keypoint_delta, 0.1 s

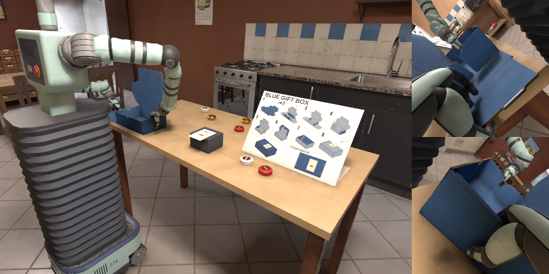R -281 519 1304, -10 99 9, -75 -14 65, 4, tips 12 29 104, 17 46 105, 4 46 105. L -569 528 1541, 19 97 -15, -75 24 62, 28, tips 13 -11 91, 13 -67 92, 5 -37 62. Base. Camera 545, 0 41 91, 100 -1 0

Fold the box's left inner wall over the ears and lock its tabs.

R500503500496500503503501497t501517494i499487495m500495498 L516470487485500512480510516t500500500i500500500m500500500
